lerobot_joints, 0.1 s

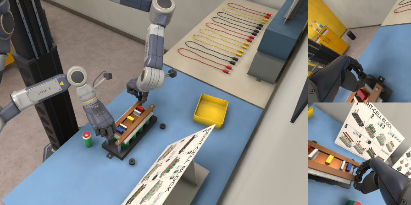R joints 60 34 -110 116 -3 -89 71, 402 -121 112, 0 1 -100, 97 -23 0, 23, tips 15 27 125, 24 64 126, 6 65 126, -10 40 66, -21 39 60. L joints 11 75 -104 66 99 -103 -150, 403 98 114, 0 0 -100, 88 -47 0, 23, tips 15 -27 124, 24 -65 126, 6 -64 126, -10 -41 66, -21 -39 59. Torso joints 722. Base. Camera 830 -519 889, -34 59 -73, 83 55 5
{"right_j1.pos": 59.5, "right_j2.pos": 34.0, "right_j3.pos": -109.7, "right_j4.pos": 115.6, "right_j5.pos": -2.8, "right_j6.pos": -89.2, "right_j7.pos": 71.0, "right_grip.pos": 24, "right_thumb_x.pos": 15.1, "right_thumb_y.pos": 27.1, "right_thumb_z.pos": 124.9, "right_index_x.pos": 23.7, "right_index_y.pos": 64.5, "right_index_z.pos": 125.7, "right_middle_x.pos": 6.2, "right_middle_y.pos": 65.1, "right_middle_z.pos": 125.7, "right_ring_x.pos": -9.7, "right_ring_y.pos": 40.5, "right_ring_z.pos": 65.8, "right_little_x.pos": -21.5, "right_little_y.pos": 39.0, "right_little_z.pos": 59.5, "left_j1.pos": 11.0, "left_j2.pos": 74.6, "left_j3.pos": -104.3, "left_j4.pos": 66.3, "left_j5.pos": 99.0, "left_j6.pos": -103.1, "left_j7.pos": -150.4, "left_grip.pos": 23, "left_thumb_x.pos": 15.0, "left_thumb_y.pos": -27.2, "left_thumb_z.pos": 124.4, "left_index_x.pos": 23.6, "left_index_y.pos": -65.2, "left_index_z.pos": 125.5, "left_middle_x.pos": 5.9, "left_middle_y.pos": -64.3, "left_middle_z.pos": 125.5, "left_ring_x.pos": -9.6, "left_ring_y.pos": -40.7, "left_ring_z.pos": 65.6, "left_little_x.pos": -21.3, "left_little_y.pos": -39.1, "left_little_z.pos": 59.4, "t1.pos": 721.8, "forward.pos": 0.0, "left.pos": 0.0, "turn_left.pos": 0.0}

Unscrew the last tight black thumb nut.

{"right_j1.pos": 59.8, "right_j2.pos": 34.1, "right_j3.pos": -109.9, "right_j4.pos": 115.7, "right_j5.pos": -2.7, "right_j6.pos": -89.1, "right_j7.pos": 71.0, "right_grip.pos": 5, "right_thumb_x.pos": 15.1, "right_thumb_y.pos": 33.0, "right_thumb_z.pos": 124.8, "right_index_x.pos": 23.7, "right_index_y.pos": 61.0, "right_index_z.pos": 125.8, "right_middle_x.pos": 6.2, "right_middle_y.pos": 60.7, "right_middle_z.pos": 125.7, "right_ring_x.pos": -9.8, "right_ring_y.pos": 40.3, "right_ring_z.pos": 65.2, "right_little_x.pos": -21.3, "right_little_y.pos": 39.0, "right_little_z.pos": 59.0, "left_j1.pos": 11.0, "left_j2.pos": 74.6, "left_j3.pos": -104.3, "left_j4.pos": 66.3, "left_j5.pos": 99.0, "left_j6.pos": -103.1, "left_j7.pos": -150.4, "left_grip.pos": 19, "left_thumb_x.pos": 15.0, "left_thumb_y.pos": -26.0, "left_thumb_z.pos": 124.4, "left_index_x.pos": 23.6, "left_index_y.pos": -60.2, "left_index_z.pos": 125.5, "left_middle_x.pos": 6.0, "left_middle_y.pos": -58.3, "left_middle_z.pos": 125.6, "left_ring_x.pos": -9.7, "left_ring_y.pos": -40.5, "left_ring_z.pos": 65.1, "left_little_x.pos": -21.0, "left_little_y.pos": -38.5, "left_little_z.pos": 58.6, "t1.pos": 721.8, "forward.pos": 0.0, "left.pos": 0.0, "turn_left.pos": 0.0}
